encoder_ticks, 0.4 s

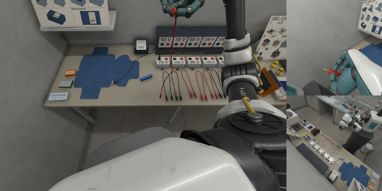R joints 44 48 98 -58 100 -145, 323 -199 556, -57 70 -43, 79 62 -5, 0, tips 18 34 107, 19 54 109, 7 45 62, -10 44 55, -22 42 50. Torso joints 429. Base. Head -20 60. Camera 55 -28 714, 46 -17 -87, -34 -94 0
2544,2590,3166,1390,3185,399,0,18,34,107,19,54,109,7,45,62,-10,44,55,-22,42,50,429,0,0,2048,1820,2733

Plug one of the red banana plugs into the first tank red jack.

2545,2590,3166,1389,3186,399,0,20,49,99,23,38,97,7,45,63,-10,44,55,-22,42,50,429,0,0,2048,1820,2733
